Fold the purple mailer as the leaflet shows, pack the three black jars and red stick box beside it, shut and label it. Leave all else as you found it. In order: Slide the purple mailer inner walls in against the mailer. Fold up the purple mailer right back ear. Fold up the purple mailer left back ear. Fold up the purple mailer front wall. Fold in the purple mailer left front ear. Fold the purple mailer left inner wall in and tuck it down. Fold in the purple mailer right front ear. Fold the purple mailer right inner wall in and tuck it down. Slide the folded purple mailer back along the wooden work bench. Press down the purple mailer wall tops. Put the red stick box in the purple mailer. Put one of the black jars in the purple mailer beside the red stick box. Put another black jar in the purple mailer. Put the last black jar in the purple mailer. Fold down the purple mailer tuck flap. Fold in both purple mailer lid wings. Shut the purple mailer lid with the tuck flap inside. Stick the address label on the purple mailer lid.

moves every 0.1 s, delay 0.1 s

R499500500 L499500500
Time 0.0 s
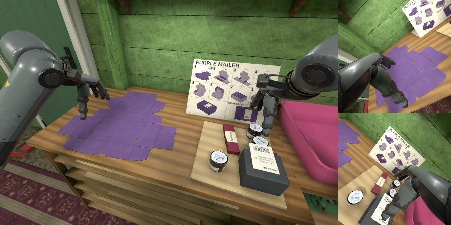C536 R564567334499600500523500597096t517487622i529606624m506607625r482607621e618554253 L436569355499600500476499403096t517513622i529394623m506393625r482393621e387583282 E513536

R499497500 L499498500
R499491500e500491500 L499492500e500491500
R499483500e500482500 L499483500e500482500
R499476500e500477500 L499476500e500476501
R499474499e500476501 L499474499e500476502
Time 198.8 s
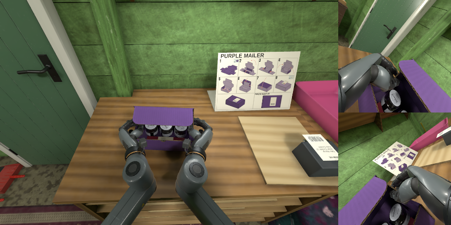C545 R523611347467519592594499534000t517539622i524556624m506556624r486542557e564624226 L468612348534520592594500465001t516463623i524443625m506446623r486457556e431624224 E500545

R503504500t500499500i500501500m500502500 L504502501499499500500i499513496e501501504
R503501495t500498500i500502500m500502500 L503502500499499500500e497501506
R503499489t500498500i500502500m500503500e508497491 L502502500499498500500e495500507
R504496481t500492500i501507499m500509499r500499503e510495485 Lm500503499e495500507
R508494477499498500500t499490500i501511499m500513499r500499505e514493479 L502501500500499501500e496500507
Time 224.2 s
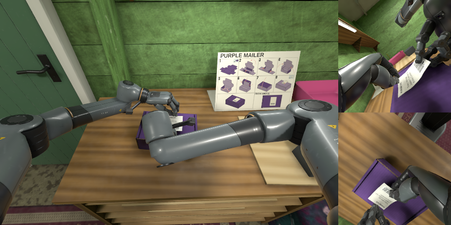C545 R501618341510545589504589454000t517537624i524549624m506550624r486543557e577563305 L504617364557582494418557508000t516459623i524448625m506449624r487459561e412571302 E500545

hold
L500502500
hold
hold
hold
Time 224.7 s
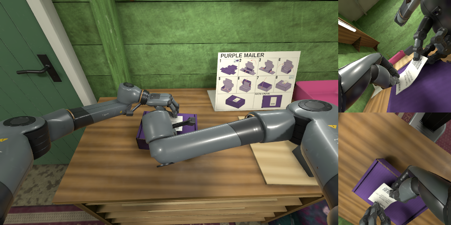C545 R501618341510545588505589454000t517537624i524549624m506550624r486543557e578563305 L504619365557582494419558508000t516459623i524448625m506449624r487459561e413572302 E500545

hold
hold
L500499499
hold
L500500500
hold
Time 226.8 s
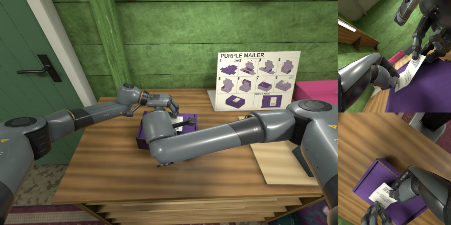C545 R501618341511545588504589454000t517537624i524550625m506550624r486543557e578563305 L504620365557582494419558508000t516457622i524447625m506449624r487458559e413572302 E500545

Rt500498500i500502501m500502500 L501504500
Rt500498500i500503501m500503500
Rt500498500i500506502m500504500
Rt500493499i501515500m500512500r500499503
Rt500490499i502517498m500519500r500499505
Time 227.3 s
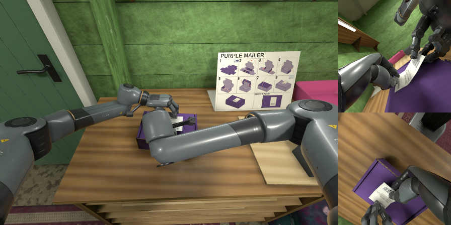C545 R501617341510545589505589454002t517533624i524552625m506551623r486543558e578563305 L504620365557582495419558508000t516457622i524447625m506449624r487458558e413573302 E500545

Rt500493500i502521497m500521501r500499505
Rt500498500i501508499m500521501r500499505
Ri500500501m500520502r500499504 L501505500
Rm500519502r500499503
Rm500519502
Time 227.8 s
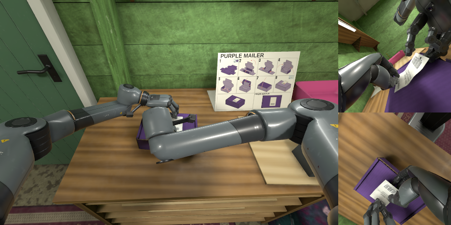C545 R501616342510546588504589454023t517526624i526570624m506562622r487541565e578563305 L504620365557582495419558508000t516457622i524447625m506449624r487458558e413573302 E500545

Rm500519502r500500501 Lm500501500
Rm500520502 L500504502t500498499i500503499
Rm500520503
Rm500520503
Rm500520503 L500505502m500502499
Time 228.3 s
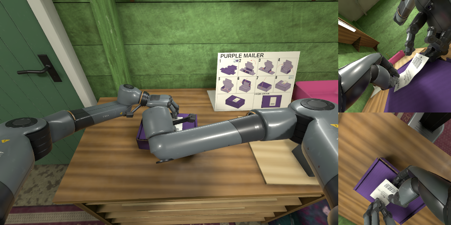C545 R500615342510546588504588453022t517527624i525567624m506564622r487540566e578563305 L504621365557582495419558508000t516457621i524447625m506449624r487458558e413573303 E500545

Rm500521503
Rm500521504 Lt500499499i500502499
R502510498
R502510497500500498500m500521503
R501510493499500498500i500499500
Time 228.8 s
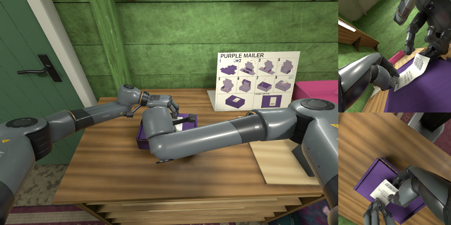C545 R500615342510546588503589454023t517527624i525567625m506566624r487540566e578563305 L504621365557582495419558508000t517456621i524446625m506449624r487458558e413573303 E500545

R500509486497499499500 L500505501
R501506481496499499500
R501501476496500499500m500519502
R506495478496502500500 L501503501t499501500
R513488483495506502500m500507501
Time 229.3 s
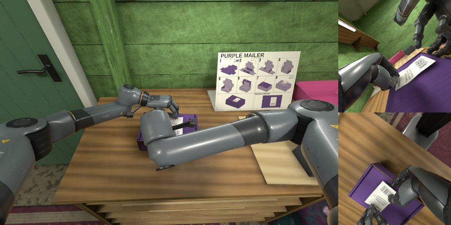C545 R500615333510551585503585448030t517527624i525567625m506581626r487540566e578563305 L504621364558582494419558508000t517455620i524446625m506449624r487458558e413573302 E500545

R526484491493513504500m500494500 L500504501
R543482499492522506500m500484499
R555481505491527508500m500484498
R559481507490528509500m500489498
R559481507490529509500 L500505501
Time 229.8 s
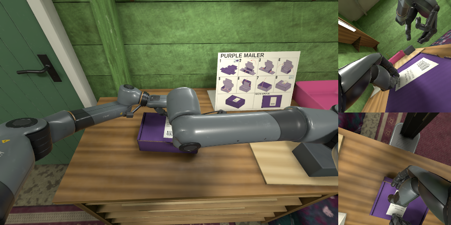C545 R521606330530564570475577441025t517527624i525567625m506570625r487540566e593560298 L504621364558582494419558508000t517456620i524446625m506449624r487458558e413573302 E500545

R558481507490529509500
R559480508490529509500
R560481508490529508500
R547485506492522506500 Li500502499
R523493504496511503500 L500504501
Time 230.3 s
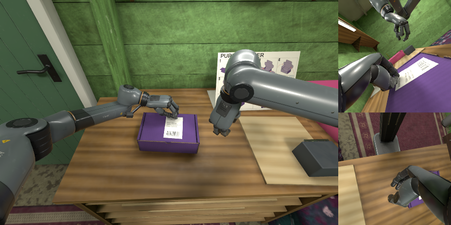C545 R552597332547580537436559452023t517527624i525567625m506567625r487540566e612551278 L504621364558582494419558508000t517455620i524446625m506449624r487458558e413573302 E500545

hold
Lt499501500i500502500
hold
hold
Li500503499
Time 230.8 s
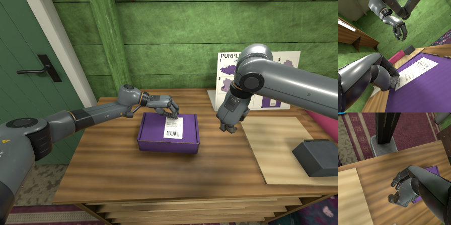C545 R555596332547582532432557454023t517527624i525567625m506567625r487540566e615549275 L504621364557582494419558508000t517455619i524445625m506449624r487458558e413573302 E500545

R501502501 L500505501m500502499
hold
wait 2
L500504497
L500504491
L499504485
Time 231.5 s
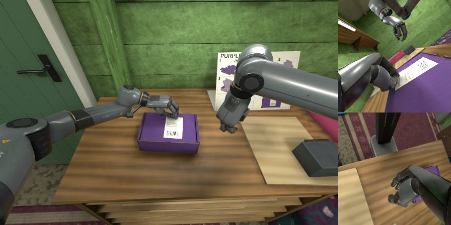C545 R555596332547582533432558454023t517527624i525567625m506567625r487540566e615549275 L504622364558582495419558508000t516455619i524445625m506449624r487458558e413573302 E500545

L498504482i500503499
L498504482t500500502i500505499
L499504483
L499504483
L498505483t501500501
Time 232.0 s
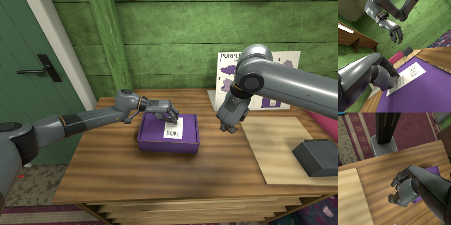C545 R556596332547582532432557454023t517527624i525567625m506567625r487540566e615549275 L503621357557582495419558508000t516455620i524446625m506449624r487458558e406573298 E500545

L498505483t501500501i500506498
L498504483t501500501
L499504482t501500501
L499504482
L499504483
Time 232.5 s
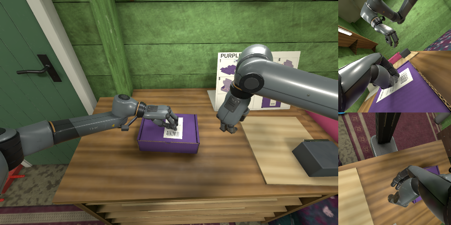C545 R555596332547582532432557454023t517527624i525567625m506567625r487540566e615549275 L502621348558582495419558508000t516453621i524445626m506448625r487458558e400573294 E500545

L498505483
L498504486t500501500i500506498m500503499
L499504492
Li500505498m500503499
Lt500501500
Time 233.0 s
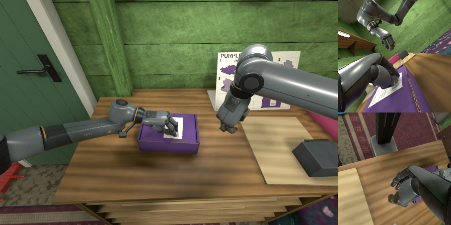C545 R555596332547582532432557454023t517527624i525567625m506567625r487540566e615549275 L501622341558582495419558508000t516453621i524445626m506448625r487458558e396573290 E500545

Lm500502499
R500500500t500494500i501506500m500506500 L500496499t500507502i500499501m500497501r500500501
R500499500t500488500i501512500m500511500 L499483499t499529505i502478503m500476504r500501504
R500498500t500484500i502516500m500516500 L489475501t497548503i504458500m500456503r500502507
R500497500t500482500i502517500m500517500 L473477502t500550499i504457497m500456500r500502507
R499497500t500482500i502517500m500518500 L459482504t501536496r500501505
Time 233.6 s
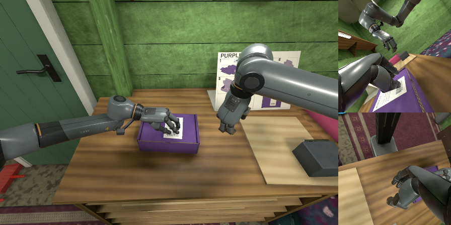C545 R555596332547582532432557454044t517517624i526578625m506578625r487540566e615549274 L500616341557582495419557508036t515479626i526427629m506425629r487459562e393569289 E500545

R499498500t500481500i502518500m500518500 L451486505i502482495m500483496
R499498500t500482498i502516499m500518500 L448487506
R500498500i501511499 L448487506t501502499m500495498
R501498499t500494498 L449488506t501500500
R501498499 L448488506
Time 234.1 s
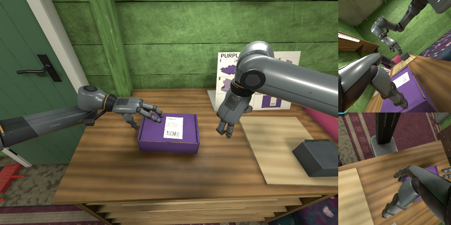C545 R555594332547582532432557454095t517491623i529603624m506603625r487540566e615549275 L478608343557582495419558508096t516514621i529397624m506393625r487460567e384561281 E500545

R500497500 L448487506t500499501i500497499m500501500
R499497500i500502499 L448488506
R499498500 L448488506
R500499500 L448488506500501501500
R500499500 L460490505
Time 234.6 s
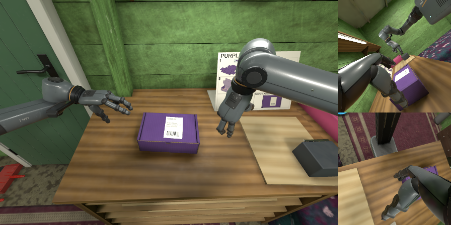C545 R555593332547582533432558454096t517487622i529603625m506607625r487540566e615548275 L447600347557582495419558508096t517513622i529395624m506393625r487460567e379555274 E500545

L481495502
hold
hold
hold
hold
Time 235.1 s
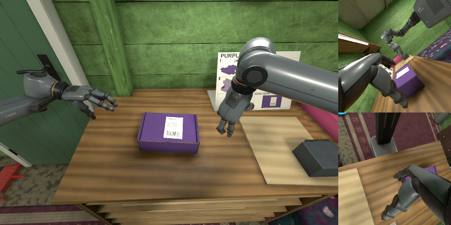C545 R555592332547582532432557454096t517487622i529602625m506607625r487540566e614548275 L436598348557582494418557508096t517513622i529395624m506393625r487460567e378554274 E500545

R500500499
R500499499
Re500497500
hold
hold
hold
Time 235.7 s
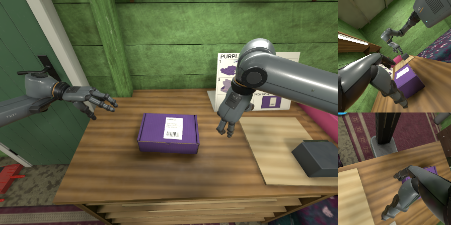C545 R555593332548582532432558454096t517487622i529602625m506607625r487540566e615548275 L436599349557582494418557509096t517513622i529395624m506393625r487460567e379555274 E500545

hold
hold
L500500500
hold
hold
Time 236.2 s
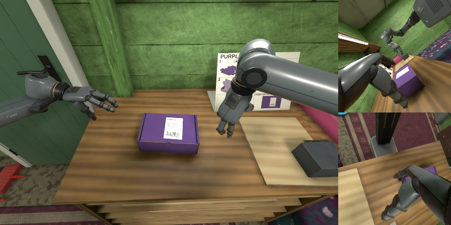C545 R555593332547582532432557454096t517487622i529602625m506607625r487540566e615548275 L436599349557582494418557509096t517513622i529395624m506393625r487460567e379555274 E500545

hold
hold
hold
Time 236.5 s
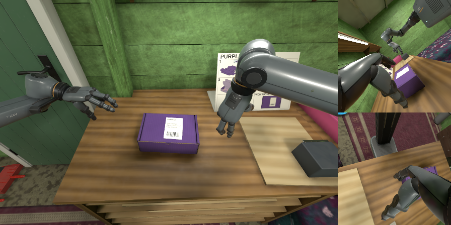C545 R555593332547582532432557454096t517487622i529602625m506607625r487540566e615548275 L436599349557582494418557509096t517513622i529395624m506393625r487460567e379555274 E500545

hold
hold
hold
hold
hold
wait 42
done
